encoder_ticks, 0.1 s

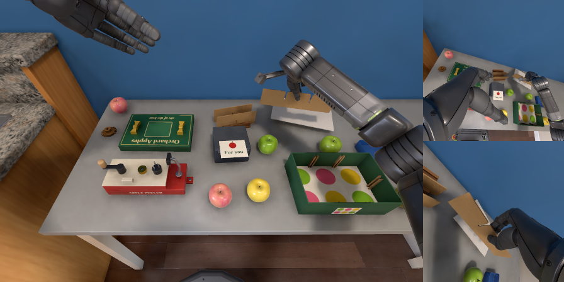R joints 76 31 -62 73 26 -86 32, 661 -296 168, 0 -44 -90, 99 -11 5, 0, tips 16 39 124, 24 54 125, 6 52 125, -10 43 56, -22 41 51. L joints 91 42 -39 114 85 -95 111, 433 97 450, 2 -81 -59, -89 -28 35, 96, tips 15 12 123, 21 -106 124, 4 -106 125, -13 -107 122, -28 -104 102. Torso joints 284. Base. Head 0 46. Camera 98 0 572, 66 0 -75, 0 -100 0
2907,2396,1338,2879,2345,1071,2407,0,16,39,124,24,54,125,6,52,125,-10,43,56,-22,41,51,3084,2528,1606,3342,3020,964,3317,96,15,12,123,21,-106,124,4,-106,125,-13,-107,122,-28,-104,102,284,0,0,2048,2047,2568

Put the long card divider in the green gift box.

2878,2507,1350,3075,2382,1004,2426,0,16,50,121,23,49,123,6,47,123,-10,42,56,-21,41,51,3086,2527,1605,3340,3020,963,3316,96,15,12,123,21,-106,124,4,-106,125,-13,-107,122,-28,-104,102,283,0,0,2048,2046,2569
